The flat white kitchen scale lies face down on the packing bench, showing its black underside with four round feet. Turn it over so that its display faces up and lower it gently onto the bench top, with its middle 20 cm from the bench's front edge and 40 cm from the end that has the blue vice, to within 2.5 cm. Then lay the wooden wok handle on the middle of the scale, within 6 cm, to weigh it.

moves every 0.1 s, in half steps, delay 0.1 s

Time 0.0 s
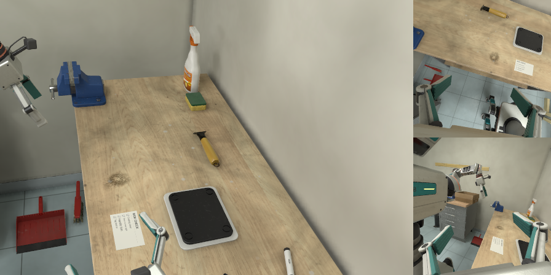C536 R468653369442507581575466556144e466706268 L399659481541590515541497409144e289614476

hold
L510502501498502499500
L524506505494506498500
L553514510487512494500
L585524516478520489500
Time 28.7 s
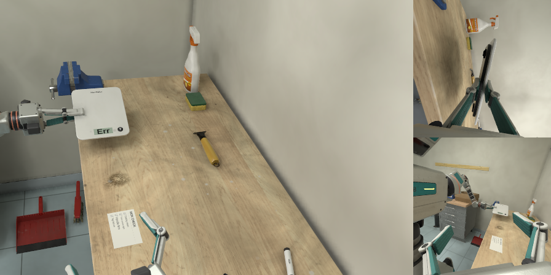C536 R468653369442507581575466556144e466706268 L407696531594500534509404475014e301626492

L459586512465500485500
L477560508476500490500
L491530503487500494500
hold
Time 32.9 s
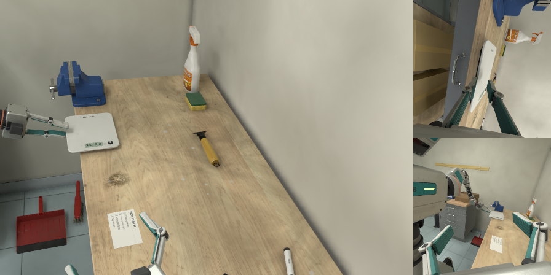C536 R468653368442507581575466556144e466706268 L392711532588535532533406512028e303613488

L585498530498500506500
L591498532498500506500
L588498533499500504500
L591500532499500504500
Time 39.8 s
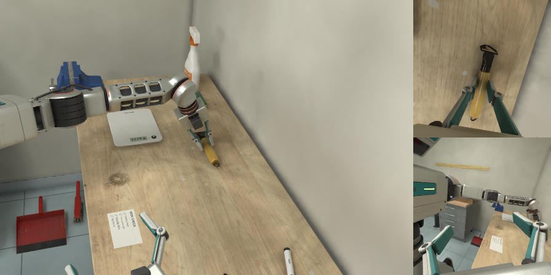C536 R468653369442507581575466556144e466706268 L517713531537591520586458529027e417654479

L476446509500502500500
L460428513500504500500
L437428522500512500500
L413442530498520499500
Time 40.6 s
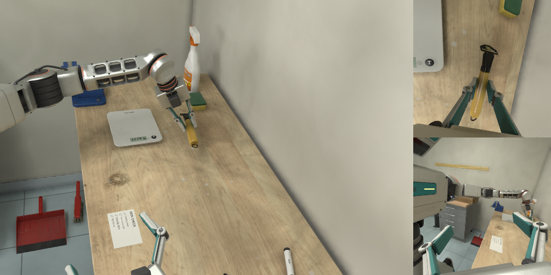C536 R468653368442507581575466556144e466706268 L500698537540590516589458518027e393651498

L362494548498546501500
L364494548500544500500
L369498546500540500500
L376502544500536500500
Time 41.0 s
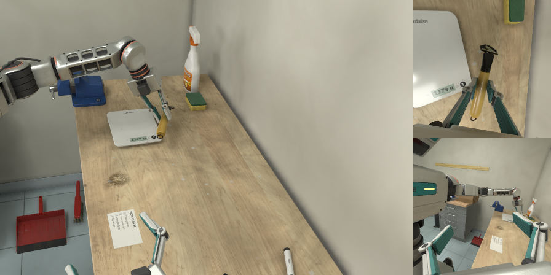C536 R468653369442507581575466556144e466706268 L475697545542591503590458492027e372651506

L390514537498528501500
L406520534498518501500
L432522525499510502500
L453518517500506500500
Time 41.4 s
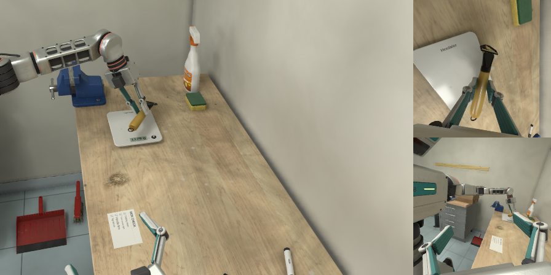C536 R468653369442507581575466556144e466706268 L455698552542591495588458477027e358651509

L475510507
hold
hold
L500500500
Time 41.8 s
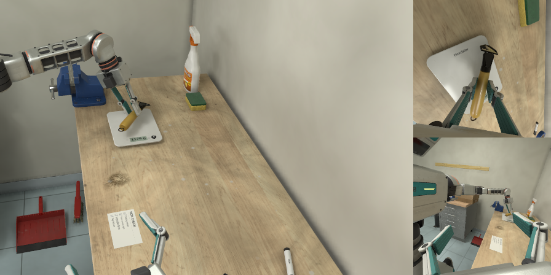C536 R468653369442507581575466556144e466706268 L449701554542590494587458474027e354652509

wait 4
L500500500
hold
L500502500
hold
hold
hold
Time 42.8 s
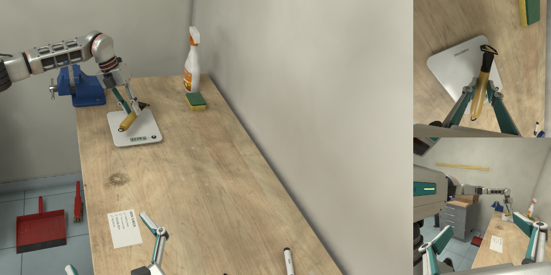C536 R468653369442507581575466556144e466706268 L449701554542591494587458474027e354652509

L500502500
L500508500
L500518500
L498526499
L498530499
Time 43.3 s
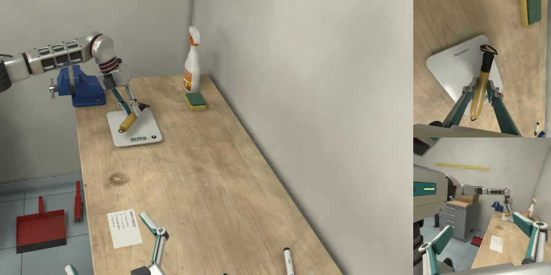C536 R468653369442507581575466556144e466706268 L449703554542591494587458474027e354652509

L498528499
L498520499
L500512500
L500506500
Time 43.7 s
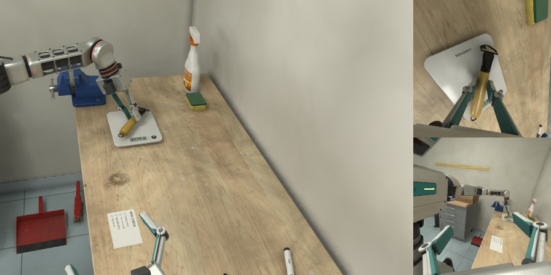C536 R468653369442507581575466556144e466706268 L449707554542591494587458474027e353654509

hold
hold
hold
L500500500500500500510
L500500500500500500507
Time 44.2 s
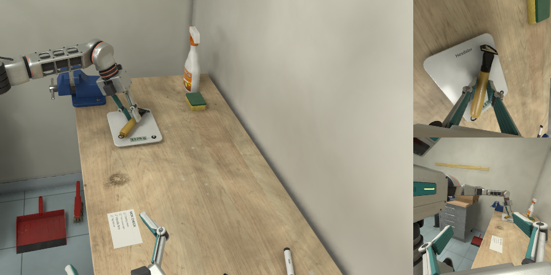C536 R468653369442507581575466556144e466706268 L449708554542591494587458474027e353654509

hold
hold
L498500499500500500504
L500498500
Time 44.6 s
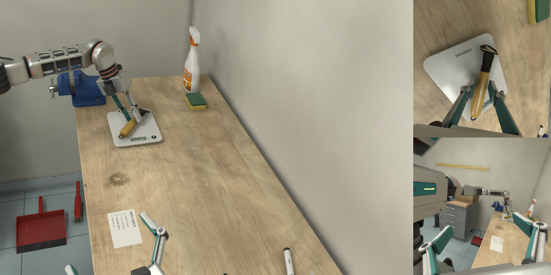C536 R468653368442507581575466556144e466706268 L449708554542591494587458474034e353654509

L498494499500500500508
L496484501
L487474500500500500514
L477452501
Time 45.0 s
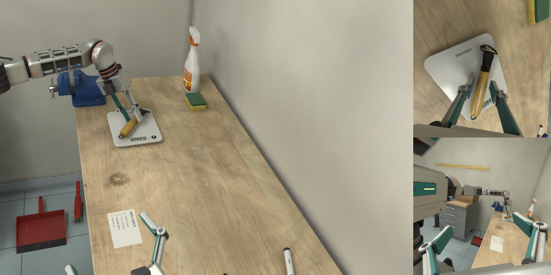C536 R468653369442507581575466556144e466706268 L449707554542591494587458474042e353654509

L466430496500500500516
L457410485
L450402472500500500517
L452404464
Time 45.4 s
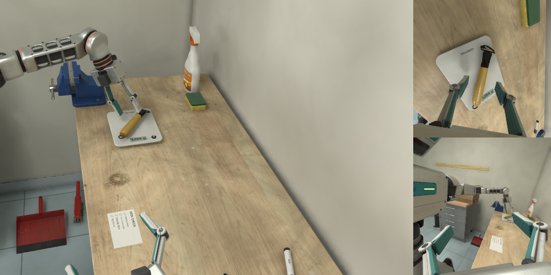C536 R468653369442507581575466556144e466706268 L444697554542590495587458474070e348651509

L457414464
L470434470
L479456479
L488476490
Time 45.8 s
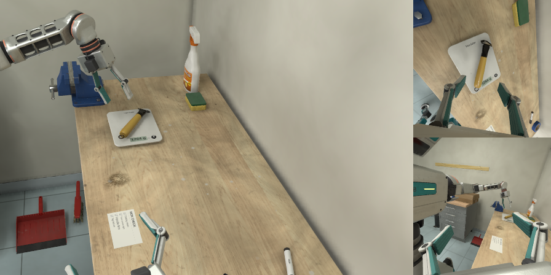C536 R468653368442507581575466556144e466706268 L437682548543590495587458474086e340647509

hold
hold
hold
hold
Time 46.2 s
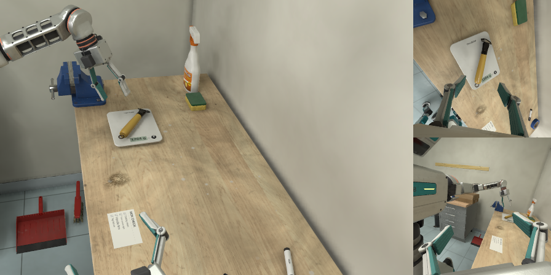C536 R468653369442507581575466556144e466706268 L435679547542590495587458474086e339647508

hold
hold
hold
hold
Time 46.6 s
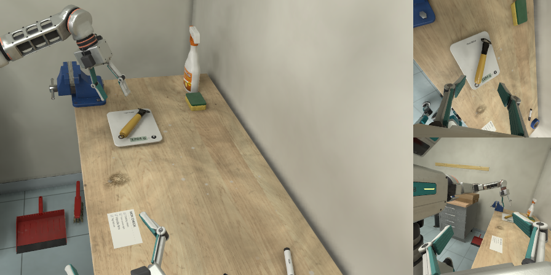C536 R468653369442507581575466556144e466706268 L435679547542590494587458474086e339647508

hold
hold
hold
hold
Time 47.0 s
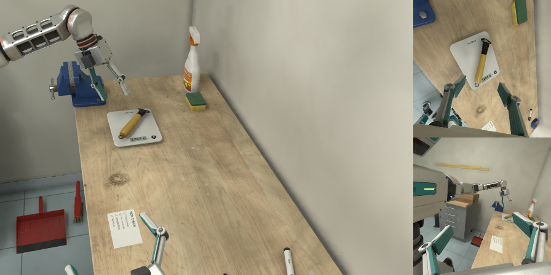C536 R468653369442507581575466556144e466706268 L435679547542590494587458474086e339647508

done
